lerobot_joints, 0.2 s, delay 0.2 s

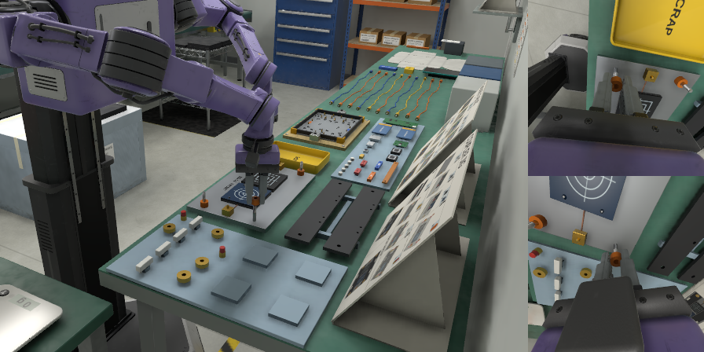R joints 91 8 64 92 -68 -76 -16, 428 33 76, 0 0 -100, 86 50 0, 18. L joints 120 99 27 139 -94 -86 -18, 290 322 76, 0 0 -100, 100 0 0, 18. Torso joints 821. Base. Camera 846 -834 597, -38 82 -44, 90 44 4
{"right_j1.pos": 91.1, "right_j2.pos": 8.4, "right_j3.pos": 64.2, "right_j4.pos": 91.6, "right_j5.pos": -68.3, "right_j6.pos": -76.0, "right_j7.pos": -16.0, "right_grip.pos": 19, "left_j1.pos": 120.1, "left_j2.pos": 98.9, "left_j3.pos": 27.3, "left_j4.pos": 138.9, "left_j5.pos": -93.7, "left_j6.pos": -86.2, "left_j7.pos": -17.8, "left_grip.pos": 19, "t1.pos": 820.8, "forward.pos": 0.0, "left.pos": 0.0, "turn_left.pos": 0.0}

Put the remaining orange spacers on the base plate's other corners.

{"right_j1.pos": 90.2, "right_j2.pos": 8.0, "right_j3.pos": 63.6, "right_j4.pos": 90.9, "right_j5.pos": -69.2, "right_j6.pos": -75.1, "right_j7.pos": -16.2, "right_grip.pos": 10, "left_j1.pos": 119.7, "left_j2.pos": 97.9, "left_j3.pos": 25.8, "left_j4.pos": 137.9, "left_j5.pos": -95.5, "left_j6.pos": -83.8, "left_j7.pos": -18.3, "left_grip.pos": 11, "t1.pos": 820.7, "forward.pos": -0.1, "left.pos": 0.0, "turn_left.pos": 0.0}
